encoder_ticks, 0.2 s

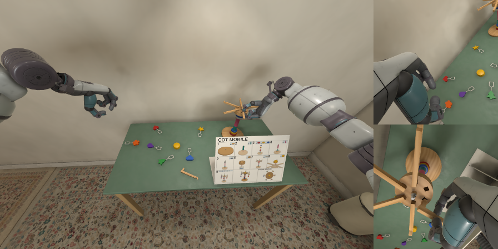R joints 75 53 -54 66 104 -90 109, 777 -386 295, 9 94 -33, -19 -31 -93, 0, tips 25 44 132, 30 70 135, 9 56 79. L joints 80 75 -54 121 76 -68 22, 618 331 445, 1 1 -100, -92 39 0, 8, tips 24 -38 133, 26 -78 135, 9 -54 92. Torso joints 528. Base. Head -2 43. Camera 161 -3 788, 73 -3 -69, -4 -100 0
2900,2649,1434,2799,3226,1024,3284,0,25,44,132,30,70,135,9,56,79,2959,2902,1428,3422,2913,1278,2296,8,24,-38,133,26,-78,135,9,-54,92,528,0,0,2048,2021,2541

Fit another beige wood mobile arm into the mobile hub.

2899,2647,1432,2796,3222,1025,3280,0,27,56,126,30,58,128,9,55,79,2958,2902,1428,3422,2914,1278,2296,7,24,-38,133,26,-78,135,9,-54,93,528,0,0,2048,2021,2541
